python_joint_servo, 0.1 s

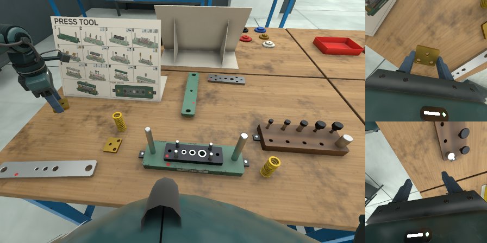R joints 106 106 -88 116 -86 108 -60, 270 -500 1042, 0 -1 -100, 95 -32 0, 76. L joints 105 44 -122 66 -71 75 -47, 566 367 946, 1 0 -100, -90 -44 -1, 54. Torso joints 400. Base. Head -5 48. Camera 108 -7 1326, 67 -6 -74, -9 -100 0
right.servo_j([1.853, 1.848, -1.535, 2.028, -1.509, 1.886, -1.055])
right.gripper.move(0.076)
left.servo_j([1.834, 0.766, -2.137, 1.156, -1.241, 1.305, -0.828])
left.gripper.move(0.054)
torso.move(0.400)
base.move(0.000, 0.000, 0.000)
head.move(-0.088, 0.837)

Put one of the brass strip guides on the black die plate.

right.servo_j([1.854, 1.849, -1.535, 2.027, -1.509, 1.885, -1.056])
left.servo_j([1.837, 0.705, -2.110, 1.233, -1.248, 1.300, -0.756])
left.gripper.move(0.044)
